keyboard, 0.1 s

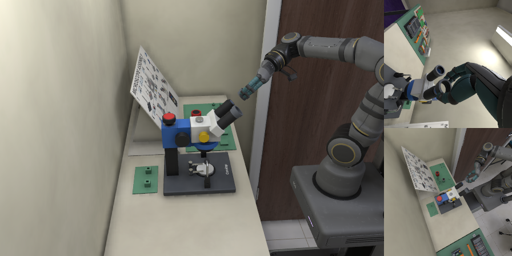R 153 488 893, -70 71 -5, -29 -35 -89, 31, tips 13 18 104, 20 62 106, 5 61 105. Base. Camera 1597, -1 57 82, 100 2 0

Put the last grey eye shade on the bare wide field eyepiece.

> a4 f3 x15
